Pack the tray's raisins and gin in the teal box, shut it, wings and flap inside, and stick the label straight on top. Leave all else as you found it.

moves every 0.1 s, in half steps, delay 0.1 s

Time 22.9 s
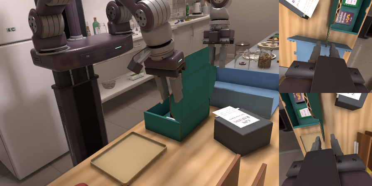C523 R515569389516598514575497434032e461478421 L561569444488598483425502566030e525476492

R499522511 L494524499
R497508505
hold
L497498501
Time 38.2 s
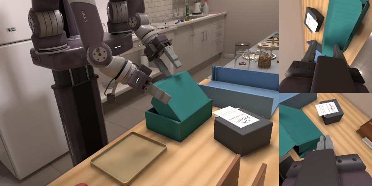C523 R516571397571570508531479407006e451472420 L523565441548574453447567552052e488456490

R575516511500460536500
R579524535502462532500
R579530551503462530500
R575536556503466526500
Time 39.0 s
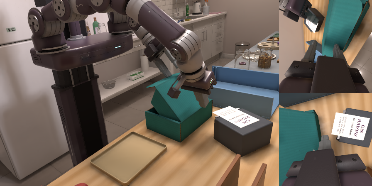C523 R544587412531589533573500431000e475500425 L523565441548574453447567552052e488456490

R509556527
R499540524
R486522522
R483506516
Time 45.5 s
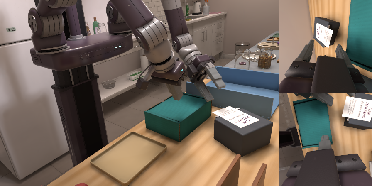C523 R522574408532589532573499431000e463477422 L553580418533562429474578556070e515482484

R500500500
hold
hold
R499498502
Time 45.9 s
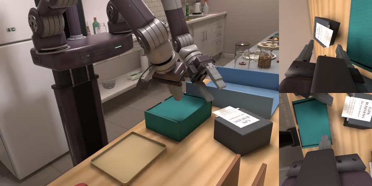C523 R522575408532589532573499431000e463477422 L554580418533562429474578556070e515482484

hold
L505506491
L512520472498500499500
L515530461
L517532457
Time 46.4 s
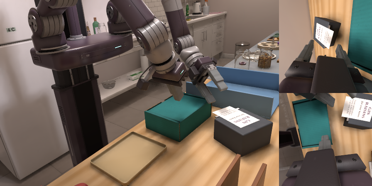C523 R522575408532589532573499431000e463477422 L555583414533562429474578556070e516488482

L514526464498500499500
L508518475
L504510488
hold
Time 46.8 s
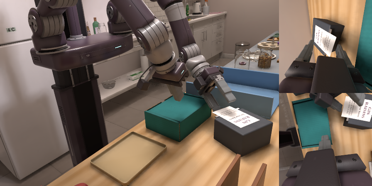C523 R522575408532589532573499431000e463477422 L558589407533562428474579556070e517494479

hold
L499498502501500498460
L499498502500500500460
L497498501500500500460
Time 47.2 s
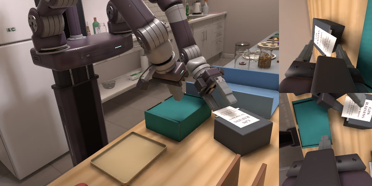C523 R522575408532589532573499431000e463477422 L558589407533561429474579556043e517495479

L499498502500500500469
hold
hold
hold
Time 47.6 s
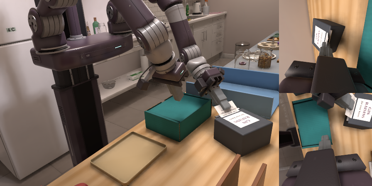C523 R522575408532589532573499431000e463477422 L558589407533561428474579556000e517495479

hold
L501478498
L503456495
L506434488
L505430485500498500500
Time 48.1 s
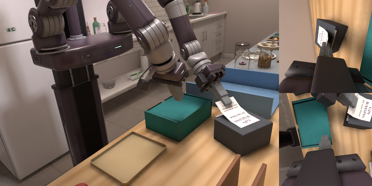C523 R522575408532589532573499431000e463477422 L559581405533561428474579556000e516489480

L506424483
L504420484
L487426498496494498500
L467438517493488496500
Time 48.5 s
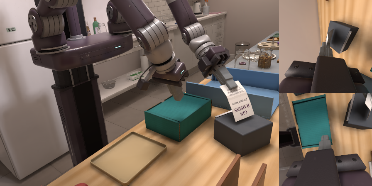C523 R522575408532589532573499431000e463477422 L560566403535561429473579555000e512479482

Re501506498 L442452540489482495500e453444512
L424464558488478492500
L416480569490476493500
L415492574494476495500
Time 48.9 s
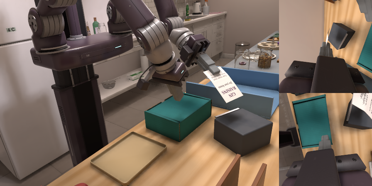C523 R522575408532589532573499431000e463477422 L545558413548554430470584544000e501467485

L415502576496478496500
L417512575497478496500
L426524566497482496500
L438538552496486498500
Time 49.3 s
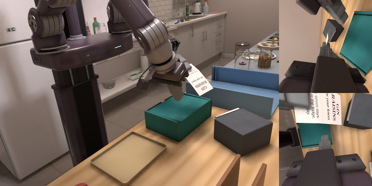C523 R522575408532589532573499431000e463477422 L528560427559550437466586537000e488465484

L453558535498492499500
L470566519
L485546508
hold
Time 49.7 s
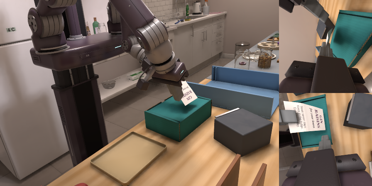C523 R522575408532589532573499431000e463477422 L522572431561550438465587535000e484475478

hold
hold
L498498504
hold
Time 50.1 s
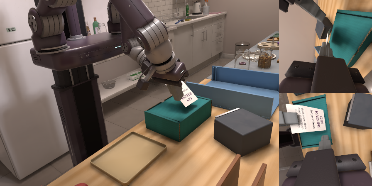C523 R522575408532589532573499431000e463477422 L521572432561550438465587535000e484475478

L498498504
hold
hold
hold
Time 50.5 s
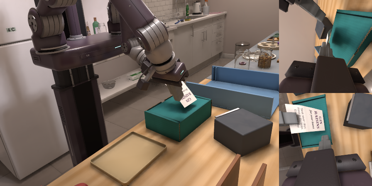C523 R522575408532589532573499431000e463477422 L521572432561550438465587535000e483475478

R512504517 L499514502500498500500
R524510532502500501500 L498530504
R531514540502502501500 L496538507
R532512539 L493538510
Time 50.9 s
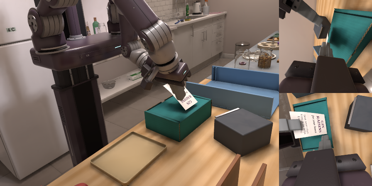C523 R526577413532589533573500431000e466479425 L521577432562550439465587535000e483479475

R530512538 L488538514
R528512537 L488536514
R527518536500500500500 L489536512
R525526531 L491534509
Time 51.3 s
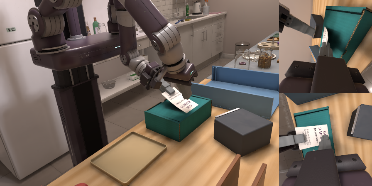C523 R532580420532589533572500431000e471482429 L519585434562550439465587535000e482487473

R520540523 L495522506
R512550517500502500500 L498508504
R504544509
R500528504500500500500
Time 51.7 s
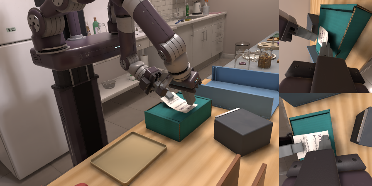C523 R535589424531589533572500430000e474489430 L518588435562550439465587535000e482490472

R499512502
hold
hold
L500498500
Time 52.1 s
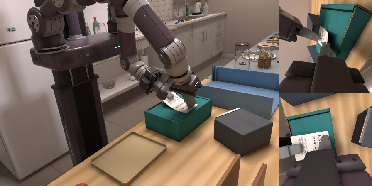C523 R536590424532589533572500431000e474490429 L518588435562550439465587535000e482490472

hold
hold
hold
L500500500500500500510
L500500500500500500509
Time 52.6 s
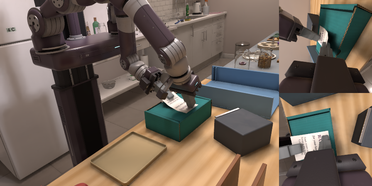C523 R536590424532589533572500431000e474490429 L518588435562550439465587535000e482490472

L499498502
L491496509501500503500
L482494518504500504500
L477494524506500505500
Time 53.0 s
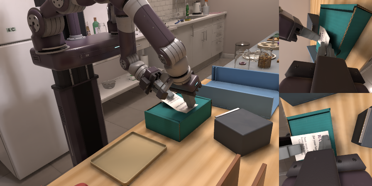C523 R536590424531589533572500431000e474490429 L517588436561551440464586536009e481489472

L476494526505500507500
R499500502 L488484528507500508500
R497490501 L509472536512500511540
R487486513 L527464540513500513540
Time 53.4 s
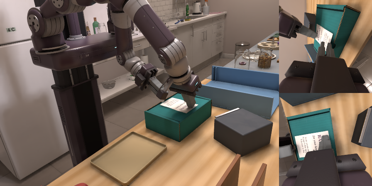C523 R536590424531589533572500431000e474490430 L514585441558557442459582540009e481481475

R471490530 L536460545512500513540
R470502532 L546458550511498510511
R482512518 L556456553509500509500
R496514504 L564458555509500509500
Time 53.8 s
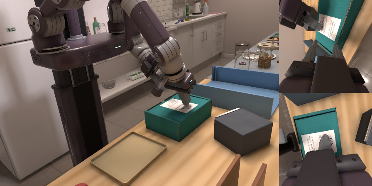C523 R532589428532589533572500430000e473485431 L521578449553566447453575546050e489471482

L569460555510500507500
R500498500 L569458555510498507500
R500490500 L569458555508498506500
R487486512 L549470541506500505500
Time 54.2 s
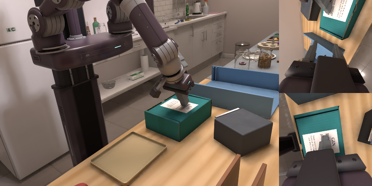C523 R531590428531589533572501430000e473486431 L536569462548573452448568551050e502457501

R469490529 L521484520
R469502529
R484514514
R496514503
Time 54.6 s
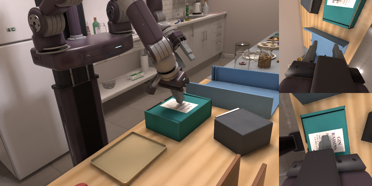C523 R527589433532589533572500430000e472483433 L540566466547575453447566553050e503455505

hold
R500498500
R498488499
R483486516
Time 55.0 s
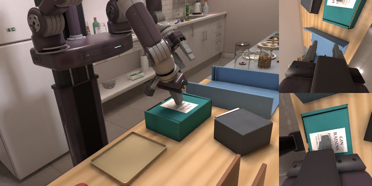C523 R527590433531589533572501430000e472482433 L541566466547575453447566553050e503455504

R461490536
R460504538
R479514519
R496514504
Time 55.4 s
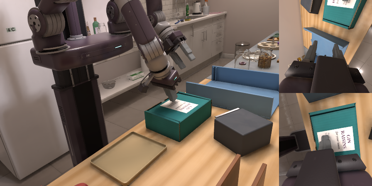C523 R521590438532589533572500430000e471479435 L540566466547575453447566553050e503455504

R500508500
R500504500
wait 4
L499498497
L497498496
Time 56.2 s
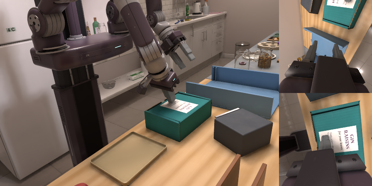C523 R521591438531589533572500430000e471480435 L541566466547575453447566553050e503455504

hold
hold
R500476500
R497448496500500500540
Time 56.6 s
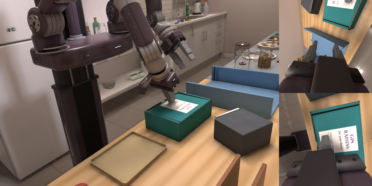C523 R521590438531589533572501430000e470479435 L540566465547575453447566553050e503455504

R489434481500500500540
R478438464500500500534 L496498503
R468442443
R461448431
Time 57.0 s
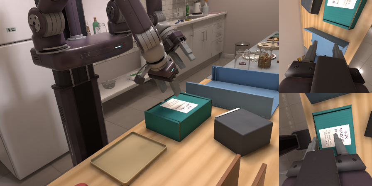C523 R518578433532589533572500430050e464469433 L540566465547575453447566553050e503455504

R460450424
R459450426
R459448426
R461452431
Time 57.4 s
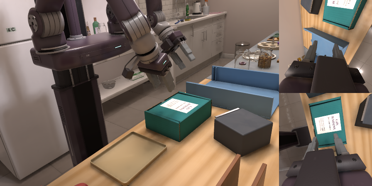C523 R510568417532589533572500430050e455464427 L540566465547575453447566553050e503455504

R473468455
hold
R498498499
hold
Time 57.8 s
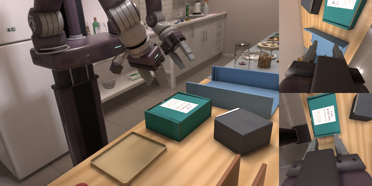C523 R506562409532589533572501430050e452463425 L540566465547575453447566553050e503455504

hold
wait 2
R496498503
hold
hold
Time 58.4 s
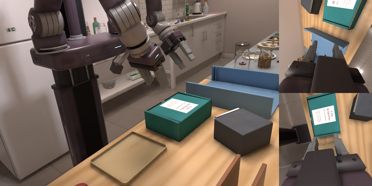C523 R506562410531589533572501430050e452463425 L540566465547575453447566553050e503455504

hold
hold
hold
hold
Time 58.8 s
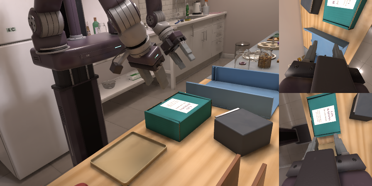C523 R506562410531589533572501430050e452463425 L540566465547575453447566553050e503455504

hold
hold
hold
hold
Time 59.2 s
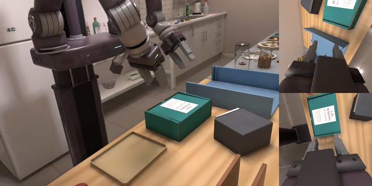C523 R506562410531589533572501430050e452463425 L540566465547575453447566553050e503455504

done
